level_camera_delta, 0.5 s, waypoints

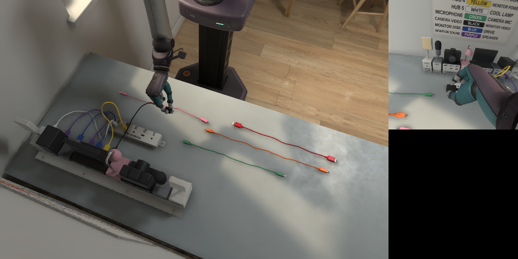R -112 881 504, 31 82 -49, -58 -24 -78, 5, tips 14 34 124, 18 62 126, 7 45 62, -10 43 56, -22 42 50. Base. Camera 1797, -1 90 43, 100 1 0

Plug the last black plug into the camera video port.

R448503422506589493495t506527489i502472487m500500500r500500500l501499501 B500500500
